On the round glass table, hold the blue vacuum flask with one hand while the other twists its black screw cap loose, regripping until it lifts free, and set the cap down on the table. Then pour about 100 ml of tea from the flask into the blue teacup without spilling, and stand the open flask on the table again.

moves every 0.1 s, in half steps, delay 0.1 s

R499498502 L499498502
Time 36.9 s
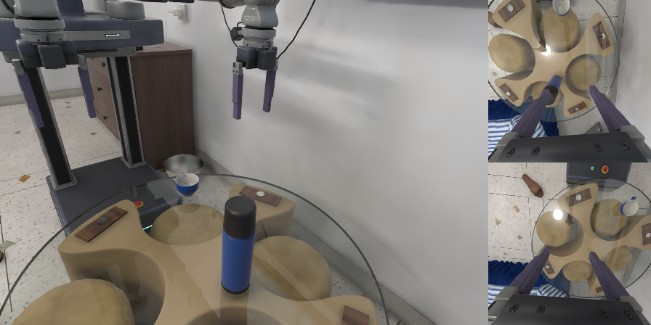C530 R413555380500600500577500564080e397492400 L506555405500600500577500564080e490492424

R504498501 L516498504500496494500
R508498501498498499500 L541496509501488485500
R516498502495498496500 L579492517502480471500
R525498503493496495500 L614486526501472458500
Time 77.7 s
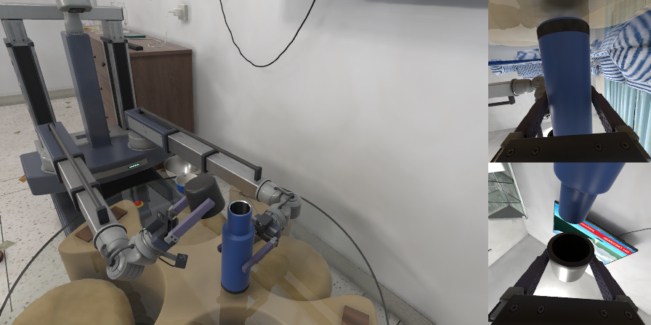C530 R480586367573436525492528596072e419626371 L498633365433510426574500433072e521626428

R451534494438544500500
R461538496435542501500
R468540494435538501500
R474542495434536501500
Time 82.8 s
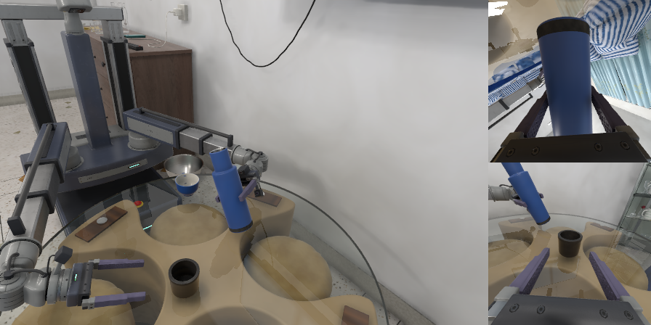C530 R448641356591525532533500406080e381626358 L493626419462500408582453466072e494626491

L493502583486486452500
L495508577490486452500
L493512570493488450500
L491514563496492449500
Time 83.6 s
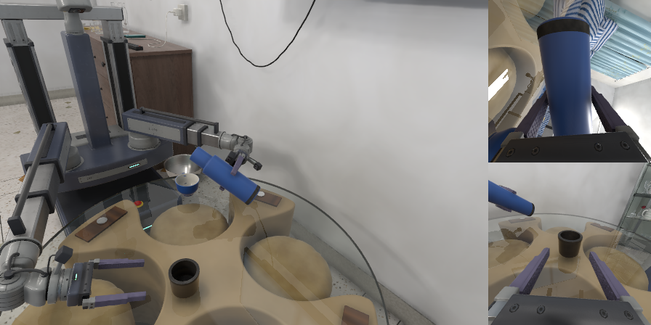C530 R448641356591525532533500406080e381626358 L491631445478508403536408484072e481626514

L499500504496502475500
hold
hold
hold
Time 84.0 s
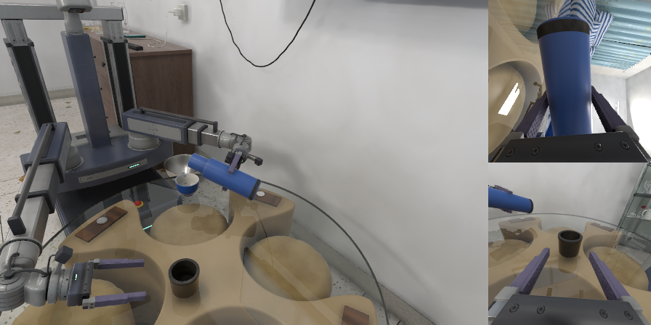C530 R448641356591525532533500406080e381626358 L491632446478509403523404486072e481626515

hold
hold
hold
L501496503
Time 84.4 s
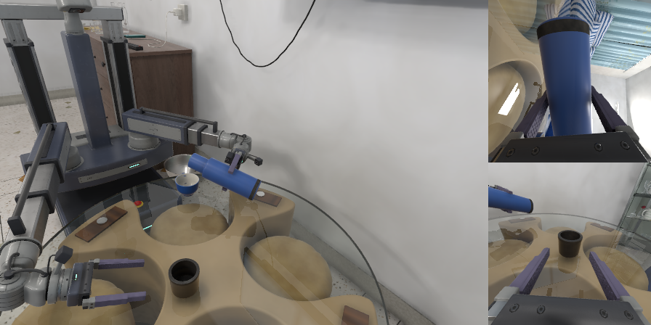C530 R448641356591525532533500406080e381626358 L491632446478509403523404486072e481626515

hold
hold
hold
L498496499498500493500
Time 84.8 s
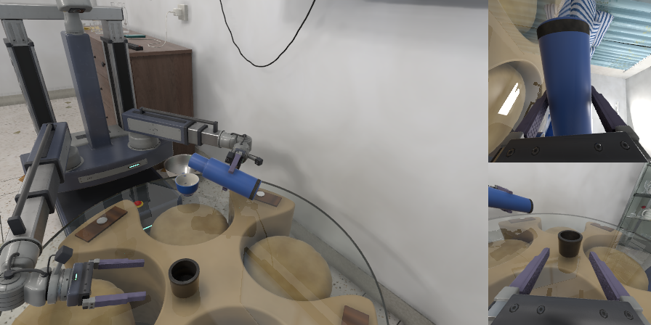C530 R448641356591525532533500406080e381626358 L491632446478509403523404486072e481626515

L499496497496502488500
L499496497496502483500
L501496498497502486500
L500496500496500488500
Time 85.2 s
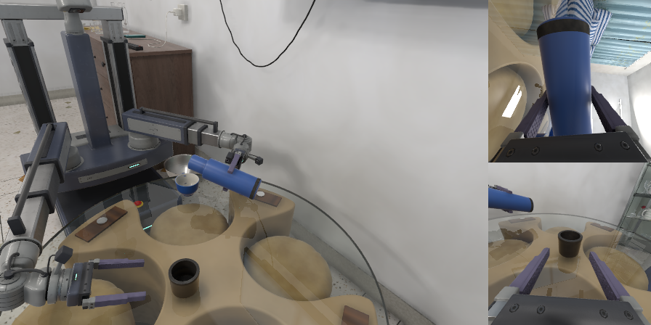C530 R448641356591525532533500406080e381626358 L491632445478509403514402488072e481626514

L500496500498500489500
L498496499498500489500
L498496499497502490500
L498496499498502493500
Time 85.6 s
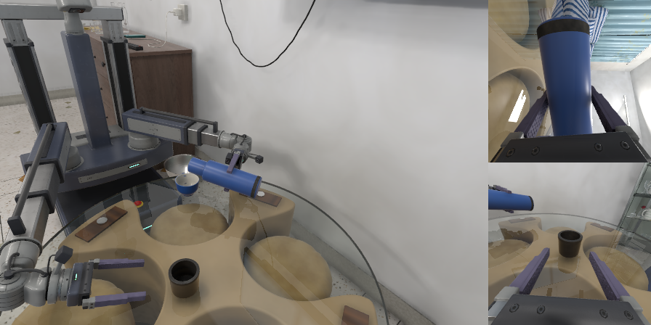C530 R448641356591525532533500406080e381626358 L491632445478509403507401489072e481626514

hold
L499496502499500497500
L499496502
hold
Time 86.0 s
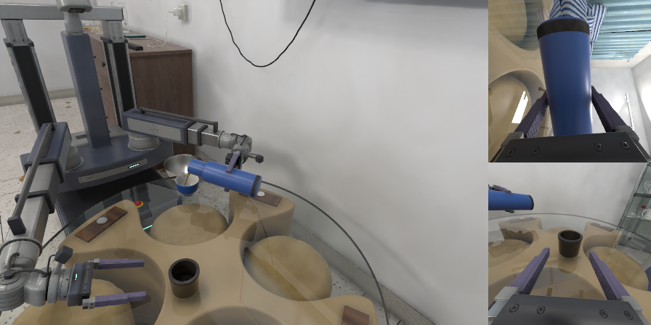C530 R448641356591525532533500406080e381626358 L491632445478509403505401490072e481626514

hold
hold
hold
hold
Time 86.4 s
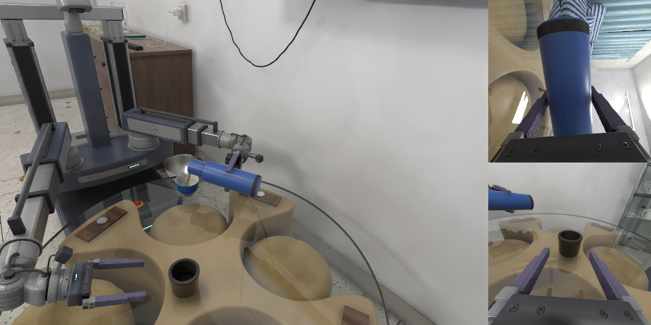C530 R448641356591525532533500406080e381626358 L491632445478509403505401490072e481626514

L498496499501500498500
L498496499499500497500
hold
hold
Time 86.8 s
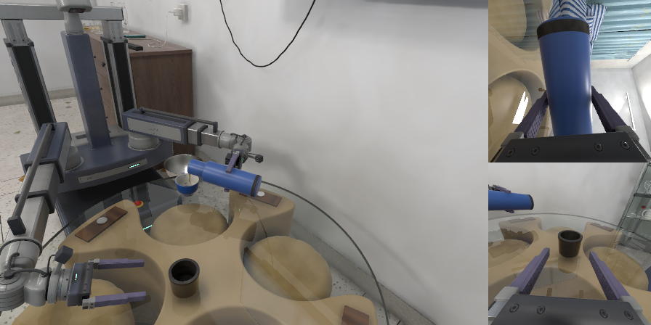C530 R448641356591525532533500406080e381626358 L491632445478509403504401490072e481626514

hold
L499498502501500498500
L499498502500500496500
hold
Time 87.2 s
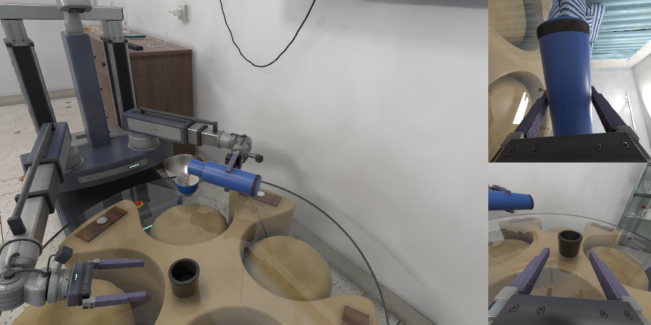C530 R448641356591525532533500406080e381626358 L491632445478509403503401490072e481626514

hold
hold
L498496499
L498496499499500497500
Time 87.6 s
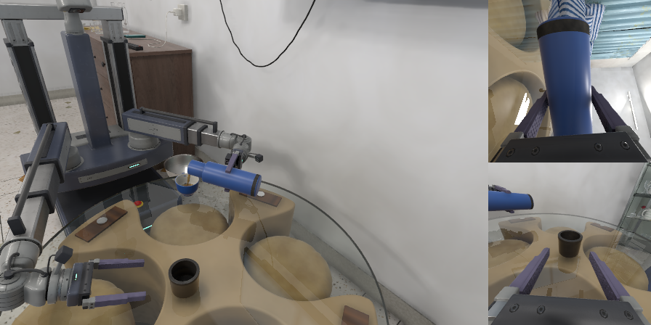C530 R448641356591525532533500406080e381626358 L491632445478509403502401490072e481626514

hold
hold
hold
hold
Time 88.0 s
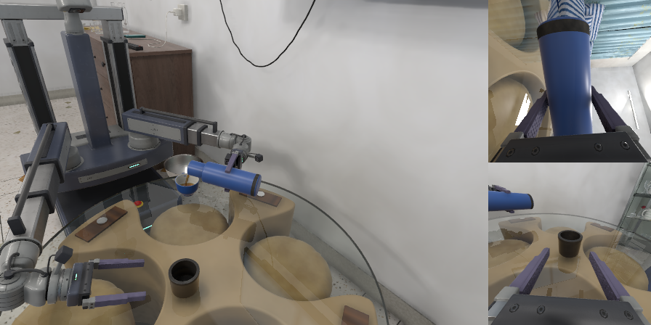C530 R448641356591525532533500406080e381626358 L491632445478509403501400491072e481626514

L500496500499502497500
hold
hold
hold
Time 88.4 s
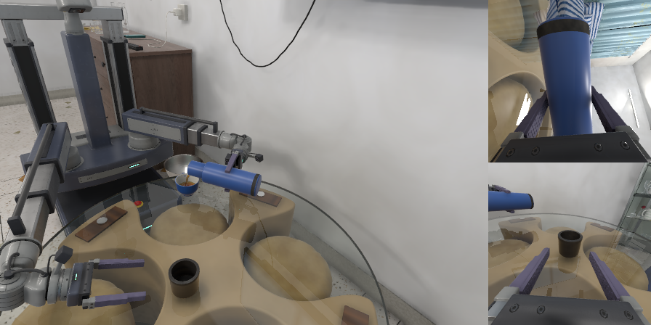C530 R448641356591525532533500406080e381626358 L491632445478509403500400491072e481626514

hold
hold
L497498501501500498500
hold
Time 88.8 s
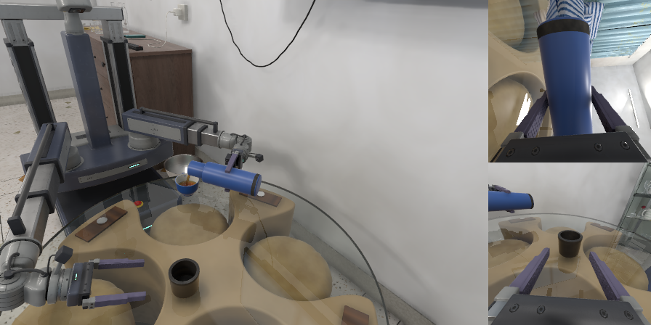C530 R448641356591525532533500406080e381626358 L491632445478509403500400491072e481626514

hold
L500496500
hold
hold
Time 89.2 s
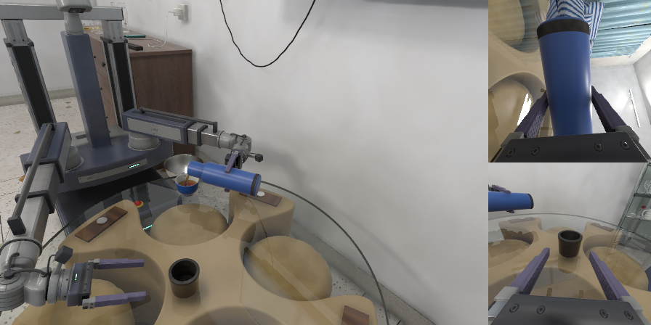C530 R448641356591525532533500406080e381626358 L491632445478509403499400491072e481626514

L499496502499500502500
L501496503503498510500
L503496503505498521500
L501498503509496533500
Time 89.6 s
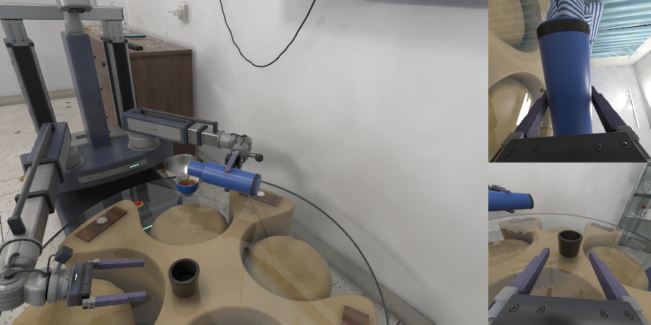C530 R448641356591525532533500406080e381626358 L491632445478509403503401490072e481626514

L498496506509496544500
L493494506512494549500
L491492507509496550500
L492488504507496550500
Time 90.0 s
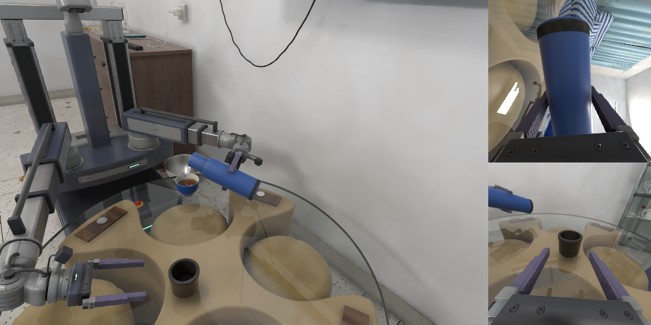C530 R448641356591525532533500406080e381626358 L491632446478509403533407484072e480626515

L497484501504496551500
L501480498504496551500
L501480496504498553500
L502482494504498551500
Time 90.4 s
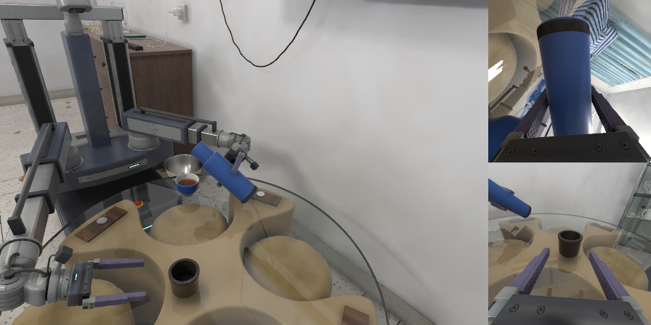C530 R448641356591525532533500406080e381626358 L490629446478505403563425482072e480626515

L504486495506498551500
L503490497509498550500
L503494499509498550500
L501496498512498549500
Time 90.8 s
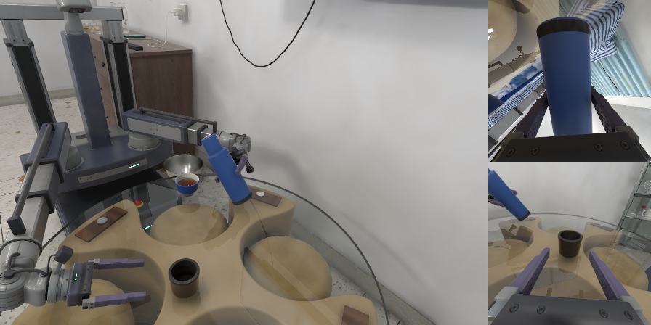C530 R448641356591525532533500406080e381626358 L491627445478502402588457479072e481626515

L501498498512500549500
L500502500513500550500
L500508500515498546500
L499516502516498532500
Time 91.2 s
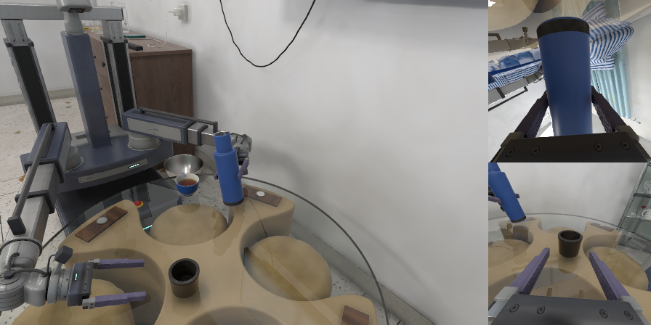C530 R448641356591525532533500406080e381626358 L491628445478504403597491478072e481626514

L497520501515498516500
L499518502511500506500
L500512500508500501500
L500506500
